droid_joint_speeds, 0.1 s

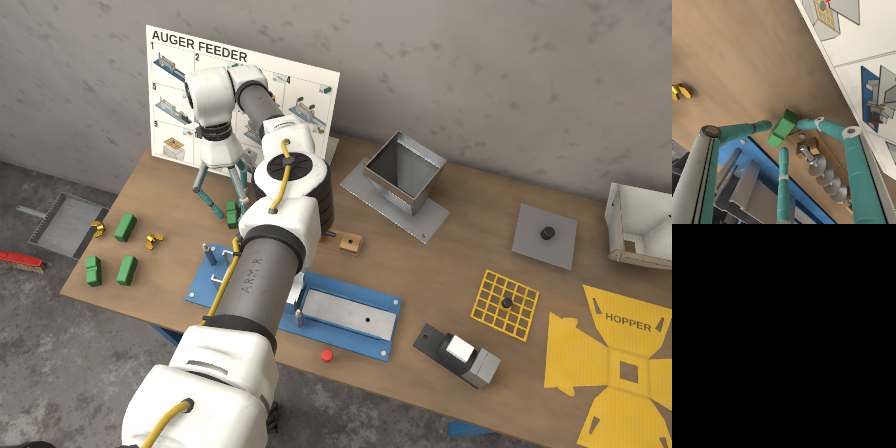R joints 72 21 -95 41 -87 89 -75, 575 -162 25, -34 -3 -94, 11 -99 0, 45, tips 0 -28 199, 26 14 200, -25 14 199. Torso joints 450. Base. Camera 72 -327 933, 46 -6 -89, -5 -100 4

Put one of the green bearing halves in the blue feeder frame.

[0.00, 0.00, 0.00, 0.00, 0.00, 0.00, 0.00, 0.77, 0.000, 0.029, 0.010, -0.037, -0.019, 0.001, 0.032, -0.012, 0.005, 0.000, 0.000, 0.000, 0.00]
